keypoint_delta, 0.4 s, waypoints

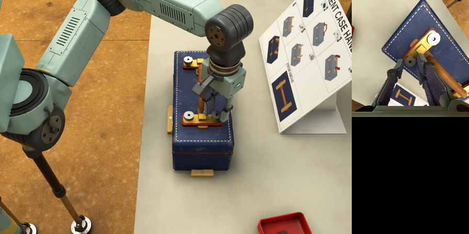R 94 668 550, 0 100 0, -68 -1 73, 30. Base. Camera 1639, -1 78 62, 100 1 0

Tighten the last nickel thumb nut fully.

R501501500515500538484500458 B500500500
